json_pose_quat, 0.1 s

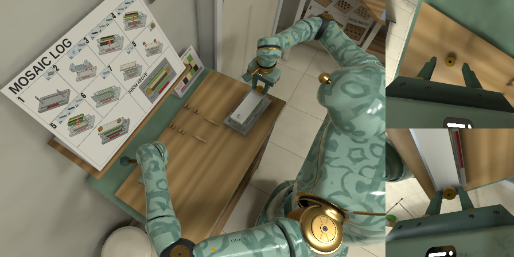R 429 -203 110, 0 -1 -100, 99 -14 0, 39. L 595 298 71, 21 7 -98, 25 -97 -2, 62. Base. Camera 248 451 972, 32 -38 -87, -84 -54 -7
{"right": {"position": [0.429, -0.203, 0.110], "rotation": [0.003, 0.754, 0.657, -0.002], "gripper": 0.039}, "left": {"position": [0.595, 0.298, 0.071], "rotation": [0.021, -0.986, -0.125, -0.108], "gripper": 0.062}, "base": [0.000, 0.000, 0.000]}

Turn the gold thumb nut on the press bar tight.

{"right": {"position": [0.430, -0.203, 0.111], "rotation": [0.003, 0.569, 0.823, -0.001]}}
